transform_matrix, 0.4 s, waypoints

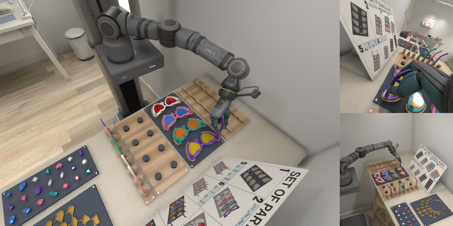R 648 157 919, 42 1 -91, 0 -100 -1, 8, tips 14 24 105, 13 55 105, 5 36 57. Base. Camera 799 -150 1434, -50 29 -82, 52 85 -2
matrix: 0.908 0.005 0.419 0.648 0.001 -1.000 0.009 0.157 0.419 -0.008 -0.908 0.919; gripper: 0.008; thumb: 0.014 0.024 0.105; index: 0.013 0.055 0.105; middle: 0.005 0.036 0.057
base: 0.000 0.000 0.000

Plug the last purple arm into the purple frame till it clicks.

matrix: 0.907 -0.004 0.421 0.640 -0.010 -1.000 0.012 0.157 0.421 -0.015 -0.907 0.935; thumb: 0.013 0.025 0.105; index: 0.012 0.054 0.106; middle: 0.005 0.036 0.062
